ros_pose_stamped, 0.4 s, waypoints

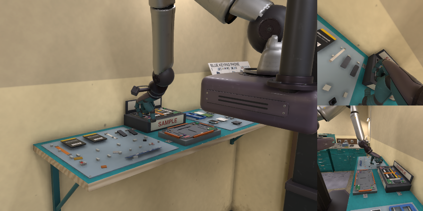R 569 -50 56, 8 -18 -98, 99 -13 10, 31, tips 16 15 107, 16 79 108, 7 44 74, -10 40 66, -21 39 60. Base. Camera -255 677 355, 70 -68 -21, -69 -72 3
pose: {position: {x: 0.5693, y: -0.0497, z: 0.0556}, orientation: {x: 0.750, y: 0.654, z: -0.030, w: 0.092}}
gripper: {position: 0.0311}
thumb: {thumb_x: 0.0159, thumb_y: 0.0150, thumb_z: 0.1072}
index: {index_x: 0.0158, index_y: 0.0787, index_z: 0.1076}
middle: {middle_x: 0.0065, middle_y: 0.0436, middle_z: 0.0738}
ring: {ring_x: -0.0098, ring_y: 0.0400, ring_z: 0.0659}
little: {little_x: -0.0214, little_y: 0.0390, little_z: 0.0595}
base: {forward: 0.0000, left: 0.0000, turn_left: 0.000}

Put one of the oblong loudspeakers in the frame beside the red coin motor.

pose: {position: {x: 0.6019, y: -0.0074, z: 0.0250}, orientation: {x: 0.714, y: 0.690, z: -0.029, w: 0.110}}
gripper: {position: 0.0310}
thumb: {thumb_x: 0.0158, thumb_y: 0.0148, thumb_z: 0.1071}
index: {index_x: 0.0155, index_y: 0.0788, index_z: 0.1075}
middle: {middle_x: 0.0065, middle_y: 0.0436, middle_z: 0.0739}
ring: {ring_x: -0.0099, ring_y: 0.0399, ring_z: 0.0658}
little: {little_x: -0.0211, little_y: 0.0390, little_z: 0.0596}
base: {forward: -0.0001, left: 0.0001, turn_left: 0.000}
